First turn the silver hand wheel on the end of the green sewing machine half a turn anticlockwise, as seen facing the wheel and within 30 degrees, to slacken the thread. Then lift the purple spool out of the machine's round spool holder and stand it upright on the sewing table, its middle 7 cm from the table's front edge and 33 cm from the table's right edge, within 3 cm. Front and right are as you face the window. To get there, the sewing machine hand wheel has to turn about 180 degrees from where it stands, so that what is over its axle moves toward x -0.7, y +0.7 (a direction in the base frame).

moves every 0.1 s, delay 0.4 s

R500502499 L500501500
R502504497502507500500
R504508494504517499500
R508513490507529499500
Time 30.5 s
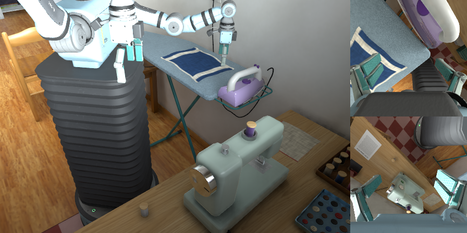C537 R466586421500600500517500599120e407520420 L556637546500600500484500401120e500599556

R510517486510538499500
R511520483512543500500
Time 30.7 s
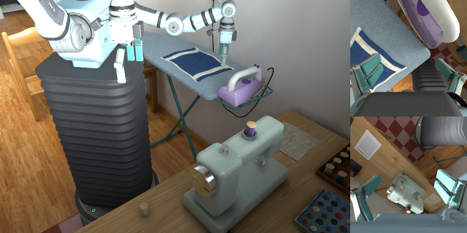C537 R466586421500600500517500598120e407520420 L556637547500600500484500401120e500600556

R512521482512546501500
R512521483512546503500
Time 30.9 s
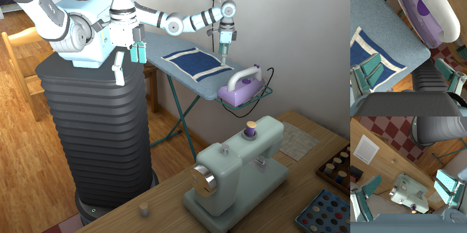C537 R467588420501600504532496594120e407522417 L556637547500600500484500401120e500600556

R512520485513546504500
R512520485513545504500
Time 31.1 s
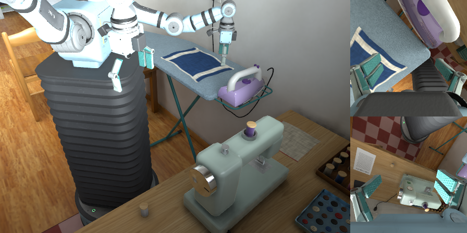C537 R469591417504599512558488581120e407527411 L556637547500600500484500401120e500600556

R512519484514545505500
R511519484515545506500
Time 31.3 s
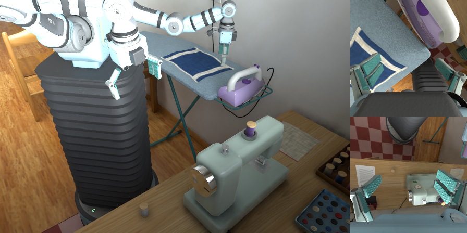C537 R472595413508598519581483556120e407535404 L556637546500600500484500401120e500600556

R511520484516545507500 L500501499
R512520483516544508500
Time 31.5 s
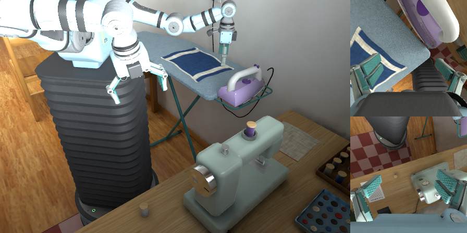C537 R474598411511596525593481532120e408542399 L556637546500600500484500401120e500600556

R513520483517543509500
R513520484518544510500
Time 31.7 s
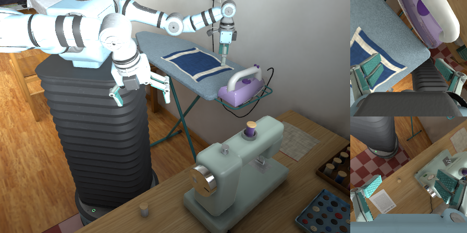C537 R477603407518593532598484490120e407550396 L556637547500600500484500401120e500600556

R513520485519542511500
R514520484520542511500e504533498
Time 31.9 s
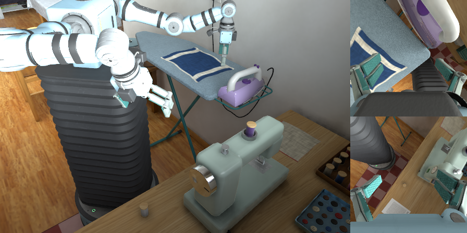C537 R479607403524590537591493458120e406559392 L556637546500600500484500401120e500600556

R514520483521542512500e504532499
R515519483522542512500e507531500
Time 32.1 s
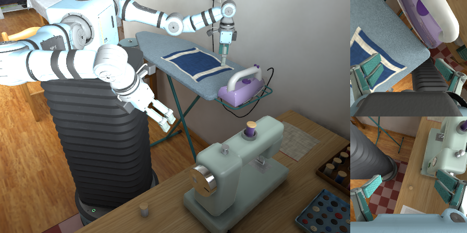C537 R481610400528587539578503438120e406566391 L556637546500600500484500401120e500600556

R514519483522540513500e507526503
R515520482524541514500
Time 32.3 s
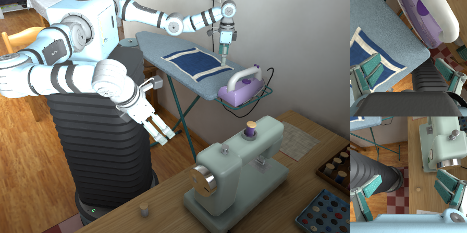C537 R484614397534584542555518419120e407574390 L556637546500600500484500401120e500600556

R516519483524540514500
R516520483525539515500
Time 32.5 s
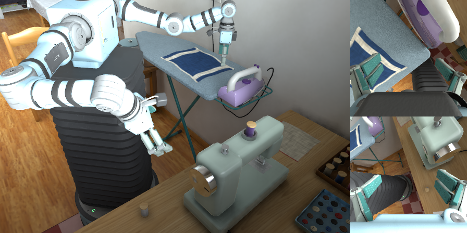C537 R487618393542579544519540410120e408582389 L556637546500600500484500401120e500600556

R516520482526538515500
R516521482527539515500
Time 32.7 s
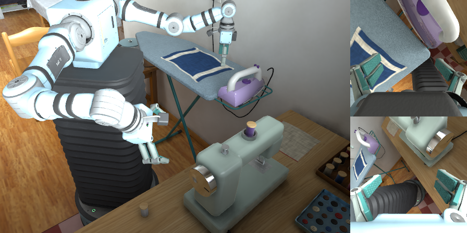C537 R490622390547576545489556418120e409588390 L556637546500600500484500401120e500600556

R516520482527538515500
R516520481528539515500
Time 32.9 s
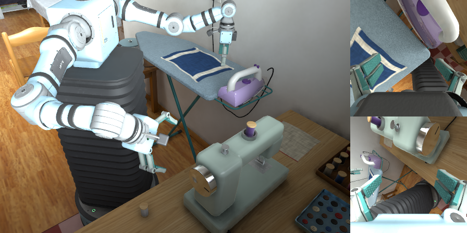C537 R493626386552573545462567436120e411594391 L556637546500600500484500401120e500600556

R516519481529538514500
R515519481528537514500
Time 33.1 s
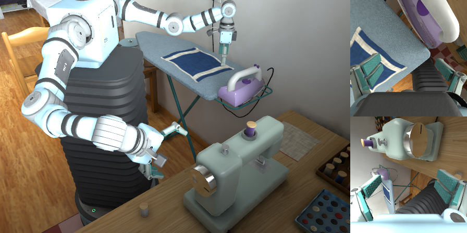C537 R496630383556569545441572463120e415599392 L556637546500600500484500401120e500600556

R514518482527535513500
R513516484523531511500
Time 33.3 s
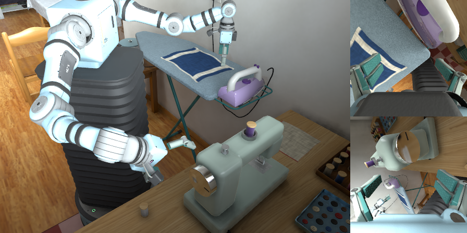C537 R499634379560567544427569496120e418603393 L556637546500600500484500401120e500600556

R510512488518524508500
R506508492511515505500
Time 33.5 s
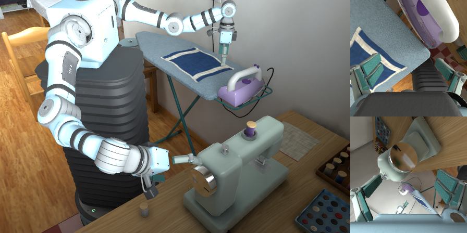C537 R502638376565564541424558530120e422606395 L556637546500600500484500401120e500600556

R503504495505507502500
hold
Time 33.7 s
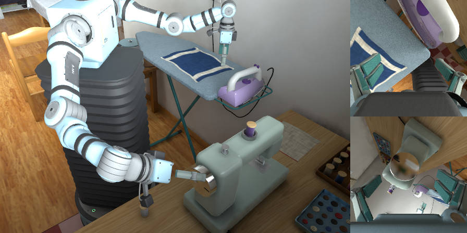C537 R504642373569562538430542557120e425608396 L556637546500600500484500401120e500600556

R500501499
hold
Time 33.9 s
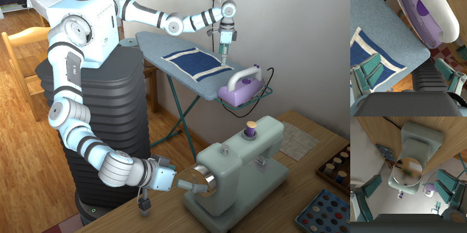C537 R506644371571561535438531572120e427609397 L556637546500600500484500401120e500600556

hold
hold
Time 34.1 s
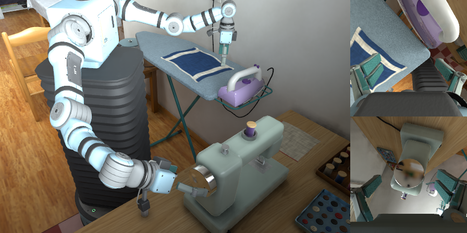C537 R507644370571561534440529575120e428609397 L556637546500600500484500401120e500600556

hold
hold
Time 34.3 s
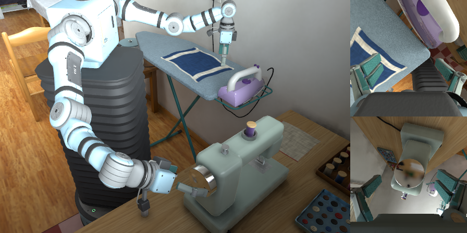C537 R507644370572561534440529575120e428609397 L556637546500600500484500401120e500600556

R500502499
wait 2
R502502500
R506506503
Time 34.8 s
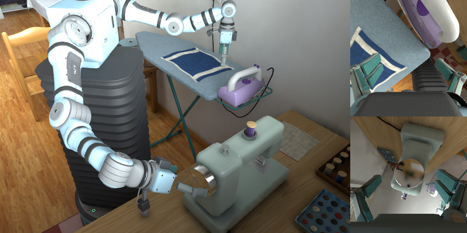C537 R507644370572561534440529574120e427609397 L556637546500600500484500401120e500599556

R512511507501499499500
R515514509502499498500
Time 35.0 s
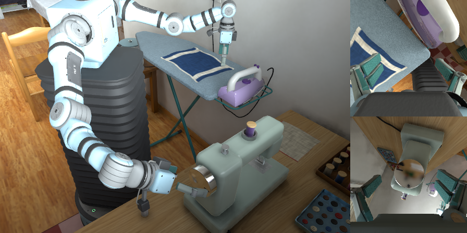C537 R506644370572561534440529574120e427609397 L556637546500600500484500401120e500599556

R515513508501500498488
R510510504500500499500
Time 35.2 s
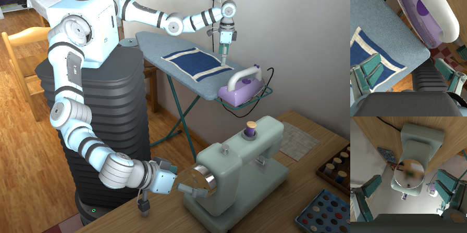C537 R507644370572561534440529574120e428609397 L556637546500600500484500401120e500600556

R506506502
hold
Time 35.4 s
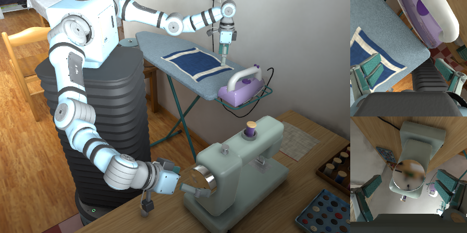C537 R510647372572560535439529574120e430610398 L556637546500600500484500401120e500600556

R501502500
hold
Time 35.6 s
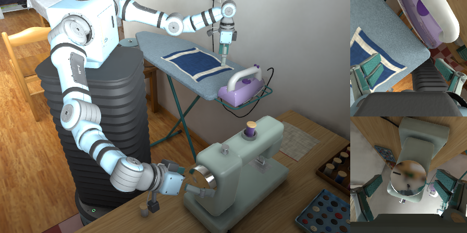C537 R513649374573559536440529574112e433611400 L556637546500600500484500401120e500600556

R501501499500500500475
hold
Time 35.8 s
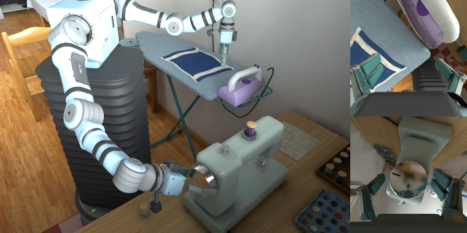C537 R513650374573559536440529574108e435611400 L556637546500600500484500401120e500600556

hold
hold
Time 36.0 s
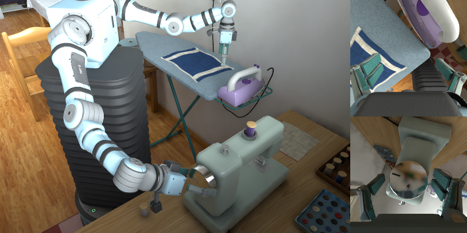C537 R513650374573559536440529574108e435611400 L556637546500600500484500401120e500600556

hold
hold
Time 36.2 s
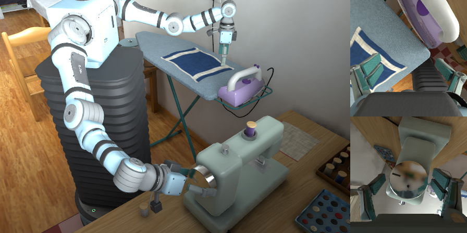C537 R513650374573559536440529574106e435611400 L556637546500600500484500401120e500600556

hold
hold
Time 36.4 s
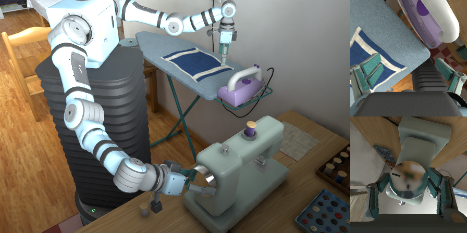C537 R513650374572559536439529574089e435611400 L556637546500600500484500401120e500600556

R501502498492501493500
R501502498484501487500
R501502499478501482500
R500502499477500480500
R500501499477500479500
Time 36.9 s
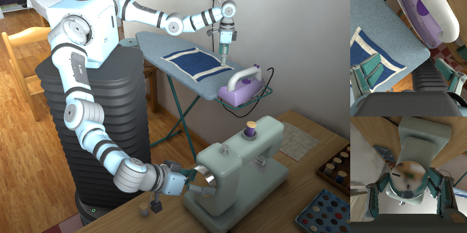C537 R513650374572559536439529574089e435611400 L556637546500600500484500401120e500600556

R501501500478500481500
R501501500479501483500
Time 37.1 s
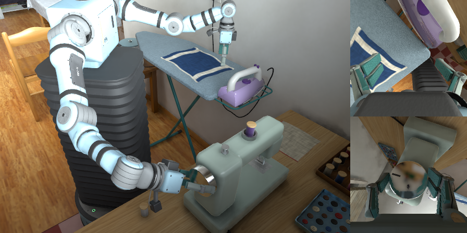C537 R513650374578556529443543570089e428615400 L556637547500600500483500401120e500599556

R501501500482501485500
R501501500484500486500
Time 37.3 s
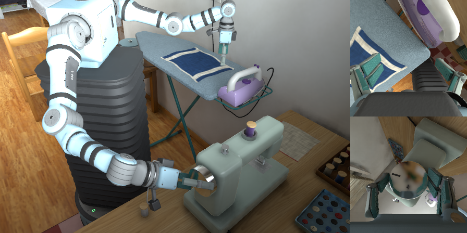C537 R514650374585548519451563560089e418617400 L556637547500600500484500401120e500599556

R501501500486500487500
R501501500486501487500
